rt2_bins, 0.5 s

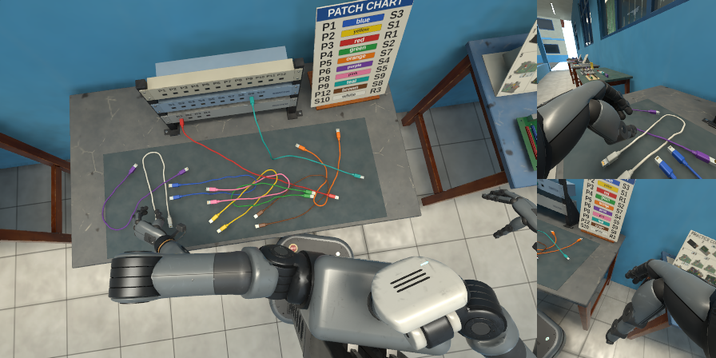R 310 -419 224, -7 29 -95, 98 18 -2, 96, tips 17 -13 122, 29 106 123, 6 107 125, -18 107 121. L 198 653 118, 65 25 -72, 3 -95 -31, 20, tips 17 -28 124, 25 -65 124, 6 -65 125, -13 -40 66. Base. Camera 126 240 1196, 21 3 -98, 12 -99 0

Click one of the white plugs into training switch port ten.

0 128 128 128 128 128 128 0 128 128 128 128 128 128 128 128 128 128 128 128 95 96 90 128 128 128 201 128 128 128 128 128 128 128 128 128 128 128 128 128 128 128
